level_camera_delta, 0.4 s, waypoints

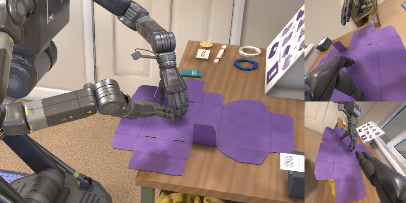R -15 807 1210, 12 99 12, 67 -17 73, 30, tips 55 104 75, 26 144 96, 4 154 102, -17 145 98, -40 122 86. L 72 875 1452, -1 100 -1, -34 1 94, 96, tips 15 12 123, 21 -106 124, 4 -107 125, -13 -107 122, -28 -104 102. Base. Camera 1662, 1 50 86, 100 -2 0

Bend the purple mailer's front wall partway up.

R388561580504506497500t500500500i500500500m500500500r500500500l500502497 L522502490497541498500t500500500i500500500m500499500 B500500500
